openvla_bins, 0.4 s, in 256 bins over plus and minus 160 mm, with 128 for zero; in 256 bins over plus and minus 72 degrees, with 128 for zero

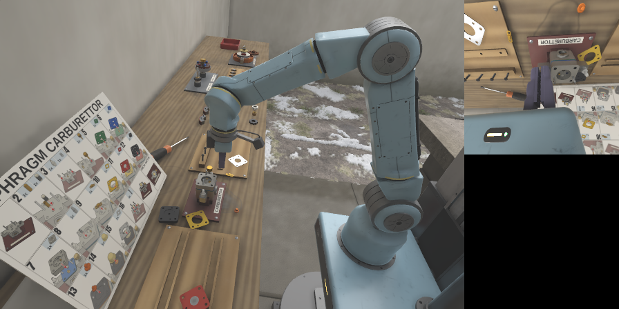R -28 23 744, -8 79 61, 4 61 -79, 2. Camera 579, 8 -79 -60

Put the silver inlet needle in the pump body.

105 146 102 129 116 118 0
